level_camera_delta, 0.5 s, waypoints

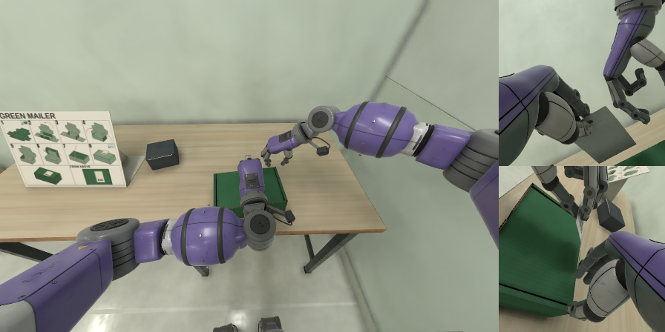R 97 428 421, 2 98 17, -99 0 11, 34, tips 15 22 124, 23 72 126, 6 71 126, -10 41 66. L 5 390 362, -12 60 79, 9 80 -59, 0, tips 15 -41 124, 24 -52 125, 6 -52 125, -10 -43 56. Base. Camera 571, 0 73 69, 100 0 0

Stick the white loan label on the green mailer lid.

R499500500500500500501t500500500i500500500m500500500r500500500 L502518496500500500500t501489496i498506497m499506497r500501501 B500500500
